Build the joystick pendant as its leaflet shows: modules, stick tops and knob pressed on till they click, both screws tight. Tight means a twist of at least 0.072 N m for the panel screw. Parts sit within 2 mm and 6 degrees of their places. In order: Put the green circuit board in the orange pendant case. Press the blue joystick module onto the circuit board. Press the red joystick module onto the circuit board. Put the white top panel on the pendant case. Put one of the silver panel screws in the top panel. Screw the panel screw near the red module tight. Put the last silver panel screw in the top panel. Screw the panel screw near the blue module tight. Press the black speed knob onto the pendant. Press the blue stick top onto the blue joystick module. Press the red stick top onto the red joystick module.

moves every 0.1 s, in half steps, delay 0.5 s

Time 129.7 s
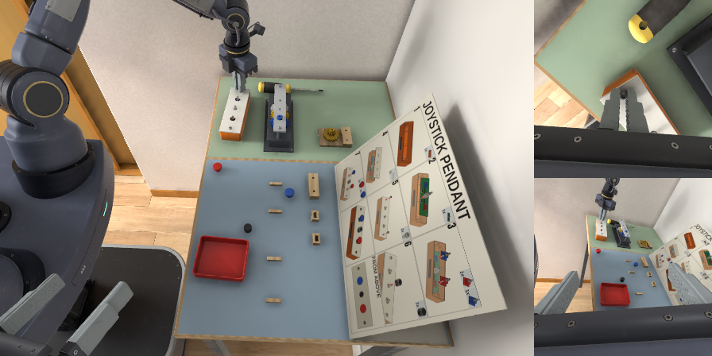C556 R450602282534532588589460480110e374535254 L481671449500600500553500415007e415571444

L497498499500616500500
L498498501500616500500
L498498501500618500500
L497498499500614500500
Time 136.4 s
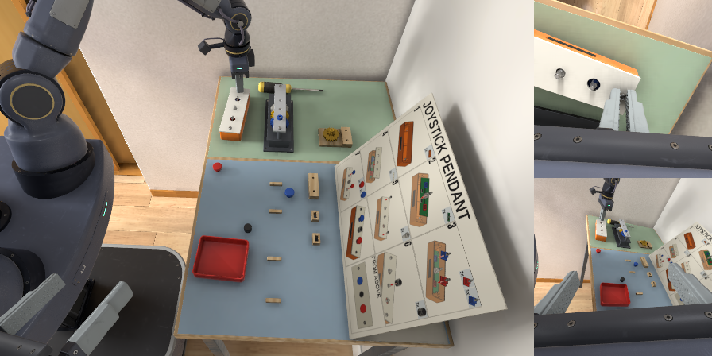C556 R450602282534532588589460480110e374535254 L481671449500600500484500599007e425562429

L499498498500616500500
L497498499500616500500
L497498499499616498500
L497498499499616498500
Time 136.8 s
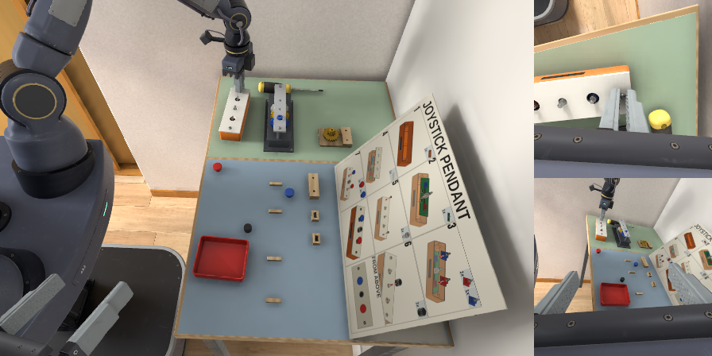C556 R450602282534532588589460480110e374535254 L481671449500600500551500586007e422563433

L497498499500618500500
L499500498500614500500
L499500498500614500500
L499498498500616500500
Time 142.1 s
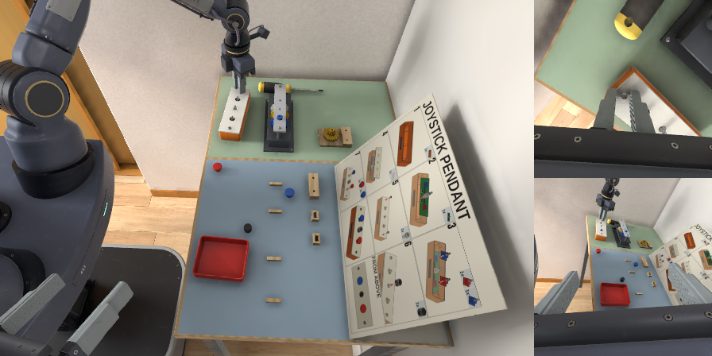C556 R450602282534532588589460480110e373535254 L481672449500600500569500428016e416570443

L498498501500384500500
L498498501500384500500
L497498499500384500500
L499498498500382500500
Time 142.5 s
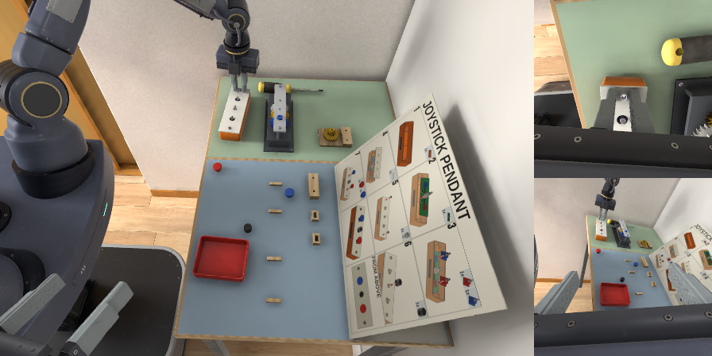C556 R450602282534532588589460480110e373535254 L481672449500600500600500502016e419567439

L499498498500390500500
L498498501500428500500
L497498499500472500500
hold
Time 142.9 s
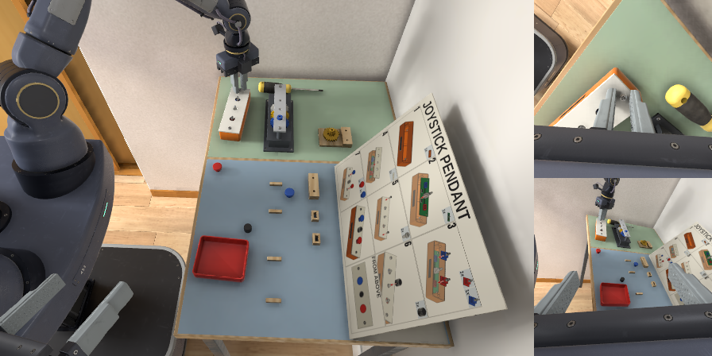C556 R450602282534532588589460480110e373535254 L481672449500600500567500574016e421564435

hold
L497498499500500500484
hold
hold
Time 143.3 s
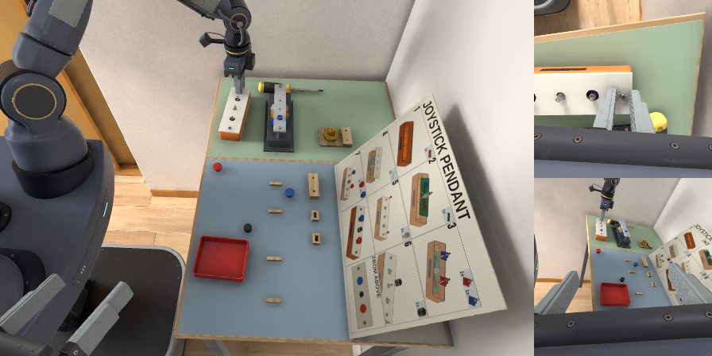C556 R450602281534532588589460480110e373535254 L481672449500600500521500598016e423563432

L500498500
hold
hold
L497498499502508499500
L497498499502546499500
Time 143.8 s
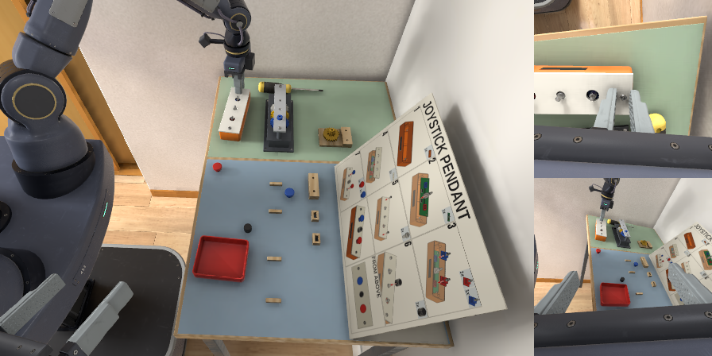C556 R450602282534532588589460480110e373535254 L481672449500600500521500598008e423563432

L497498499500588500500
L497500499500612500500
L500500500500616500500
L497500499500616500500
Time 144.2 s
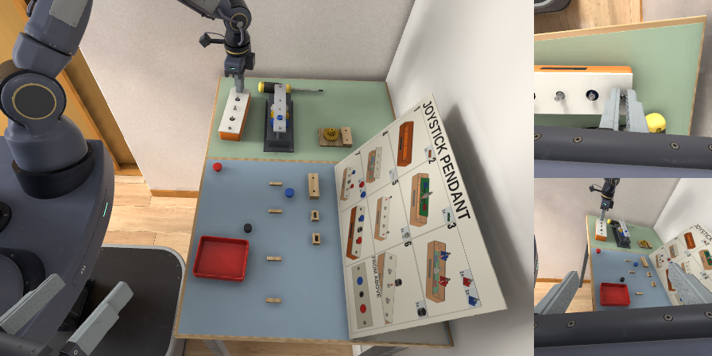C556 R450602282534532588589460480110e373535254 L481672449500600500522500597007e423563432

L497500499500616500500
L497500499500618500500
L497500499500618500500
L497500499500616500500
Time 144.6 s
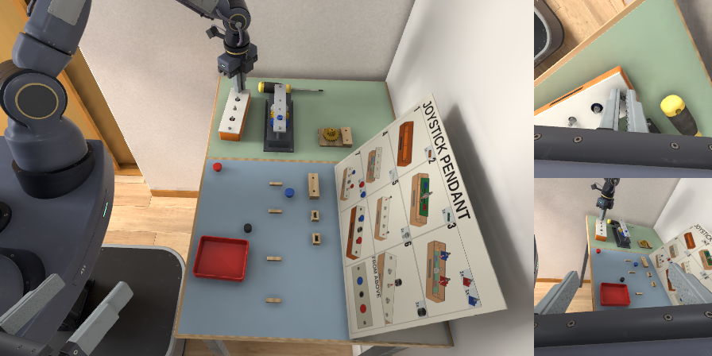C556 R450602282534532588589460480110e373535254 L481672449500600500580500560007e421565435

L497500499500618500500
L497500499500618500500e484524526
L497500499500616500500
L498498501500614500500
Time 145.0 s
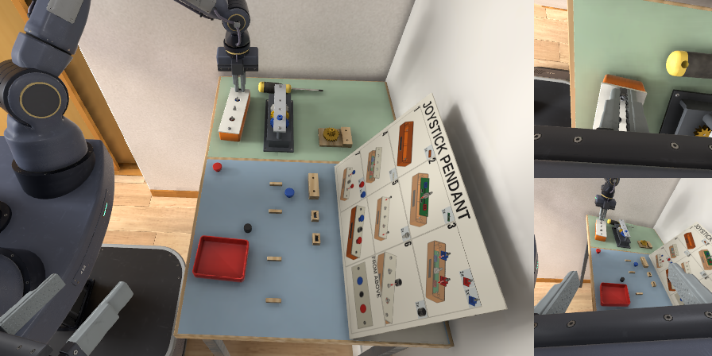C556 R450602282534532588589460480110e374535254 L481672449500600500599500483007e418567439

L500498500500616500500
L500500500500616500500
L499500498500618500500
L497498499500616500500
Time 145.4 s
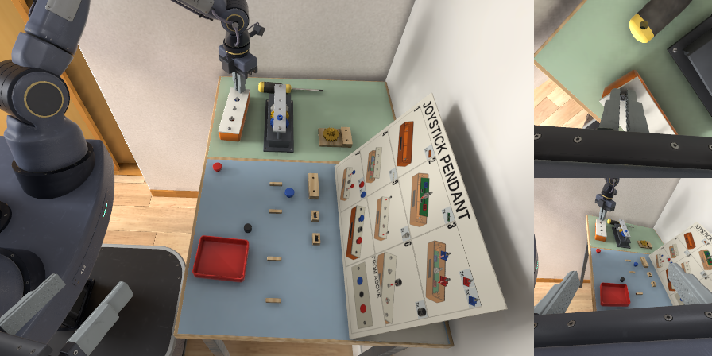C556 R450602282534532588589460480110e373535254 L481672449500600500554500416007e415571444

L497498499500616500500
L497500499500618500500
L497498499500618500500
L498498501500618500500
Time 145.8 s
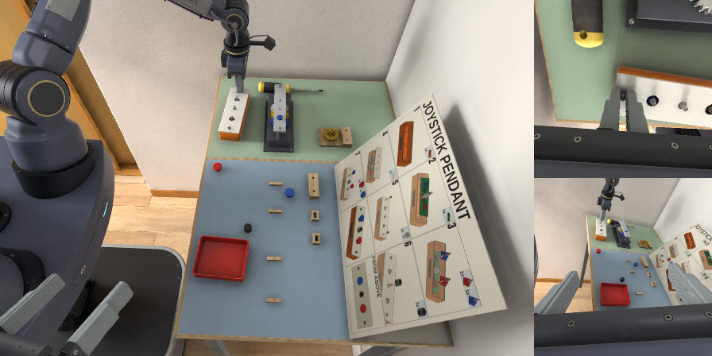C556 R450602282534532588589460480110e373535254 L481672449500600500475500403007e413575448

L500500500500616500500
L499498498500616500500
L499498498500618500500
L497498499500616500500
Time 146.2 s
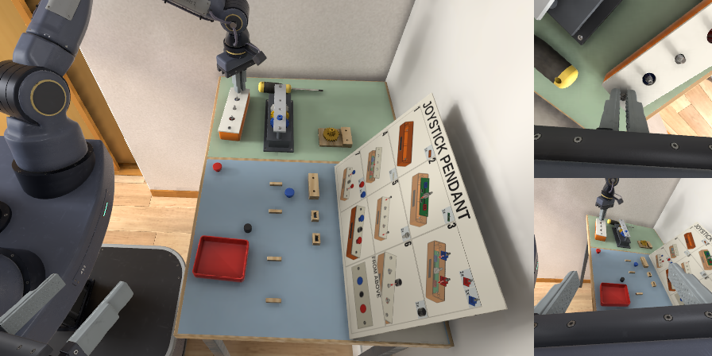C556 R450602282534532588589460480110e373535254 L481672449500600500412500452007e410579451

L497498499500616500500
L497498499500618500500e492524512
L497498499500606500500
L499498498500568500500
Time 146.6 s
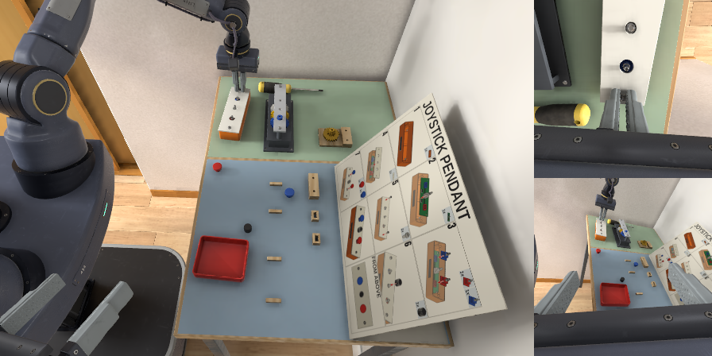C556 R450602282534532588589460480110e374535254 L481672449500600500405500532007e409584453

L499498498500530500500
hold
L497498499
L497498499500500500510
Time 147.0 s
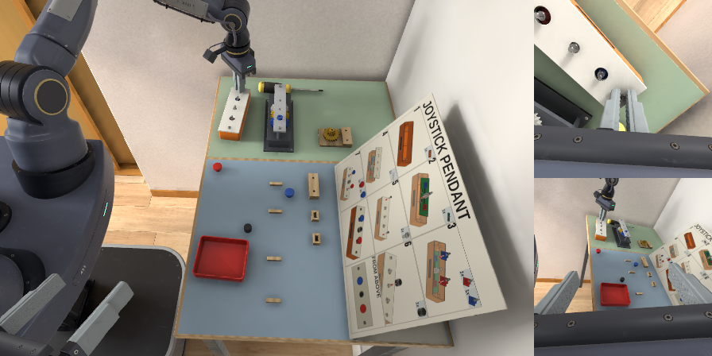C556 R450602282534532588589460480110e374535254 L481672449500600500457500590007e407588455

L497498499500500500509
hold
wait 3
L497498499500492500500
L497498499500454500500
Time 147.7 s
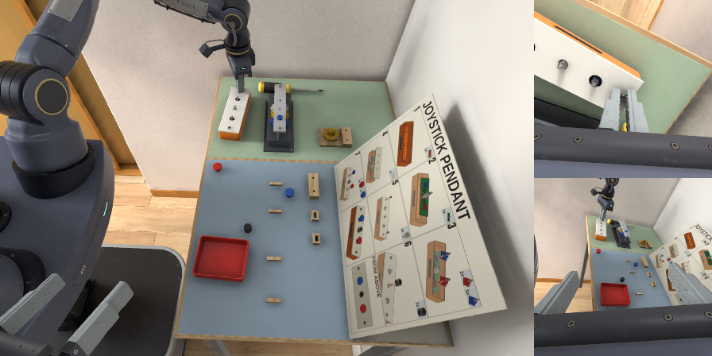C556 R450602282534532588589460480110e373535254 L481672449500600500470500595007e407589456

L499496498502412499500
L499496498502386499500
L497498499500382500500
L497498499499382498500e503484492
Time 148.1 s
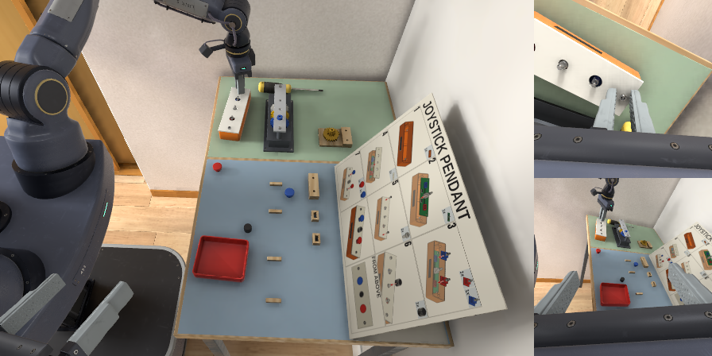C556 R450602282534532588589460480110e373535254 L481672449500600500469500595016e407589455

L497498499499382498500
L499498498500380500500
L498498501500382500500
L497498499500382500500
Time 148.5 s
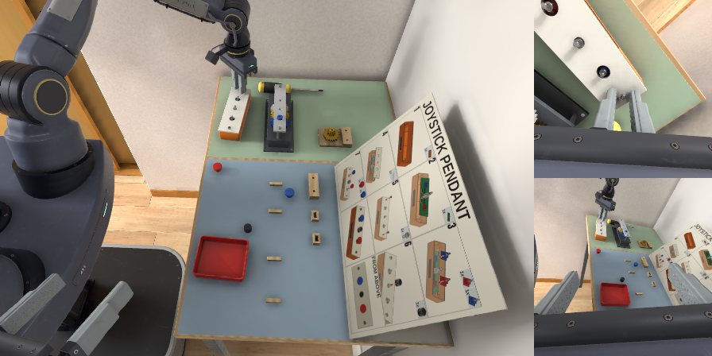C556 R450602282534532588589460480110e373535254 L481672449500600501420500560016e409584453

L497496499500382500500
L499498498500382500500
L499498498500384500500
L497498499502382499500
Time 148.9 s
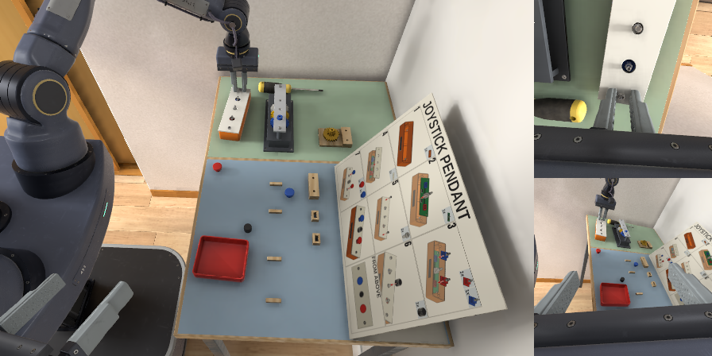C556 R450602282534532588589460480110e373535254 L481672449500600500402500481016e410581451

L497496499502382499500
L497498499500382500500
L497498499499382498500
L498498501500382500500
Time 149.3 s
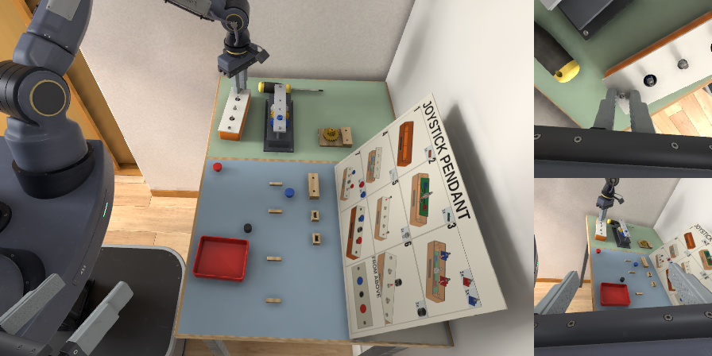C556 R450602282534532588589460480110e373535254 L481672449500600500448500415016e412576448

L498498501500382500500e509486486
L499498498500382500500
L497498499500382500500
L499496498500382500500
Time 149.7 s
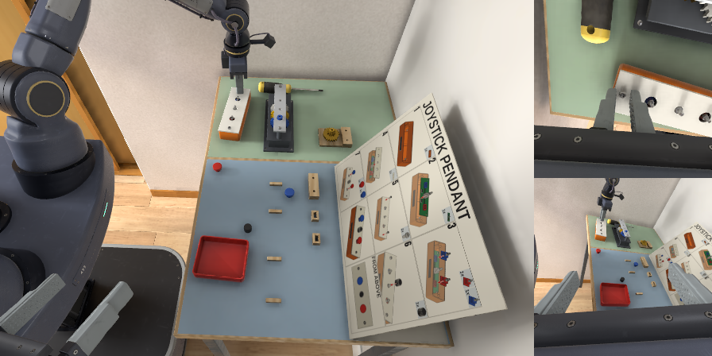C556 R450602282534532588589460480110e373535254 L481672449500600500528500404016e415572444

L499498498500384500500
L497498499500384500500
L497498499500384500500
L497498499500384500500
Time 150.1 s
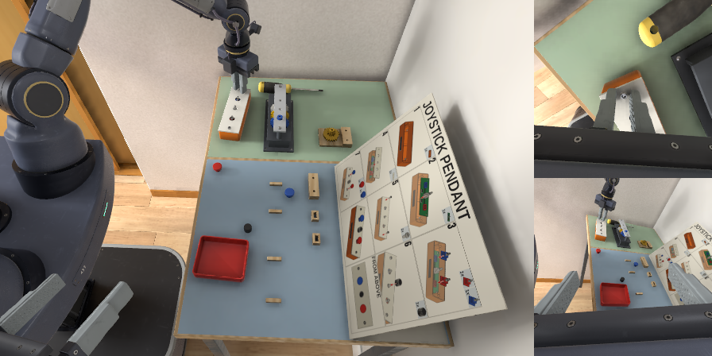C556 R450602282534532588589460480110e373535254 L481672449500600500590500457016e417569441

L498498501500390500500
L498498501500430500500
L499498498500472500500
hold
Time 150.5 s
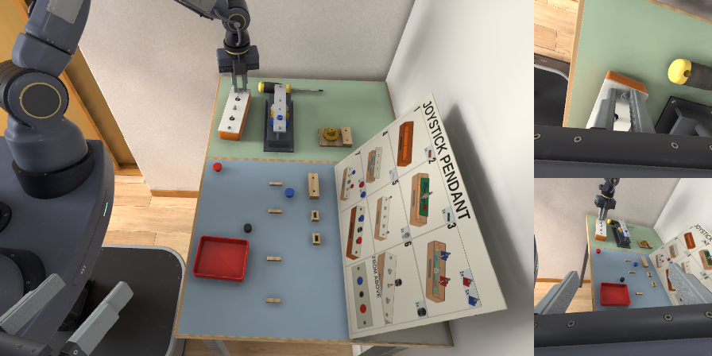C556 R450602282534532588589460480110e373535254 L481672449500600500593500537016e420565437

hold
L498498501500500500484
hold
hold
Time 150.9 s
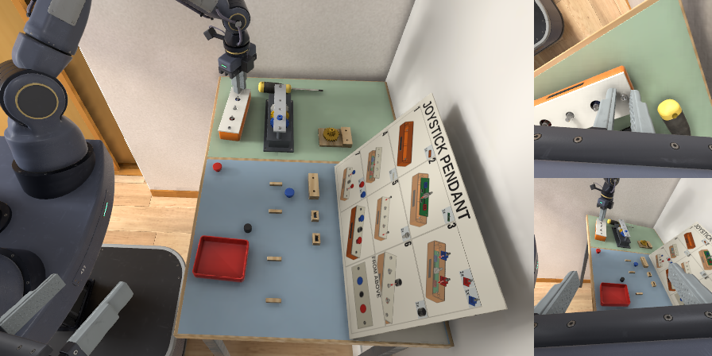C556 R450602281534532588589460480110e373535254 L481672449501600500554500584016e422564434

hold
L497500499500508500500
L497500499500546500500
L497500499500588500500
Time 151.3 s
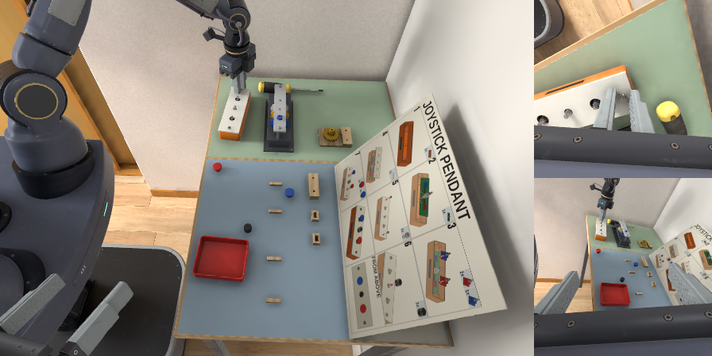C556 R450602282534532588589460480110e373535254 L481671449501600500553500585009e422564434

L497500499500614500500
L497500499500616500500
L497500499500618500500
L497500499500618500500
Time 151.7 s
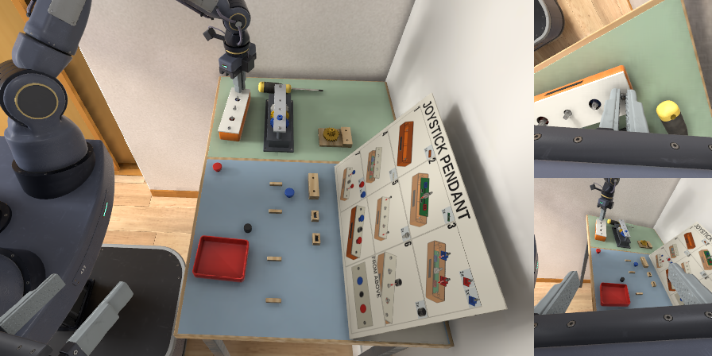C556 R450602281534532588589460480110e373535254 L481671449500600500562500578007e421564435

L497502499500620500500
L497504499500618500500
L497504499500616500500
L497506499500616500500
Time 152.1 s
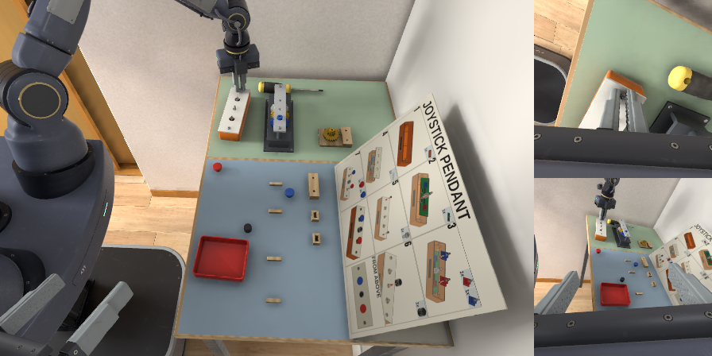C556 R450602282534532588589460480110e373535254 L481671449500600500600500509007e419567439

L497508499500616500500
L497510499500616500500
L497512499500616500500e488530524
L497512499500616500500
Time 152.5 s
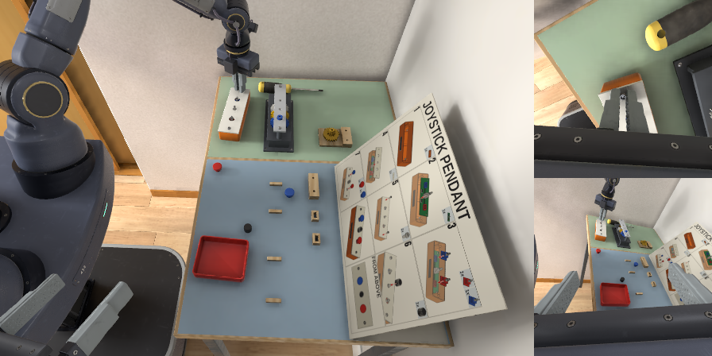C556 R450602281534532588589460480110e373535254 L481672449500600500573500432007e416570443

L496512501500616500500
L496512501500610500500
L496512501498574501500
hold
